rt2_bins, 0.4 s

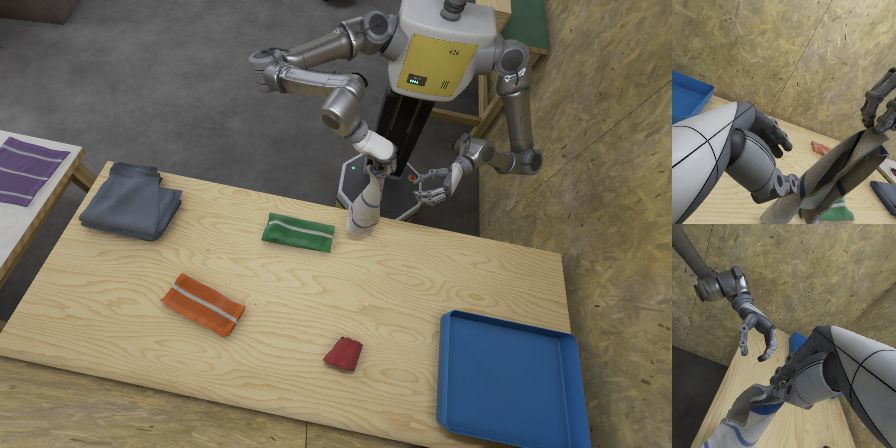R 579 -146 397, 0 18 -98, 24 95 17, 0, tips 17 44 135, 26 55 136, 6 56 135, -11 51 131. L 557 -7 299, 13 -90 -42, -99 -11 -7, 32, tips 15 -26 133, 25 -75 136, 6 -74 135, -11 -75 131. Base. Camera 1136 -251 1150, -43 0 -90, -15 99 8

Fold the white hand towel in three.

0 128 128 128 128 128 128 255 128 128 128 128 128 128 128 128 128 128 128 128 126 107 116 85 133 141 176 128 128 128 128 128 128 128 128 128 128 128 128 128 128 128
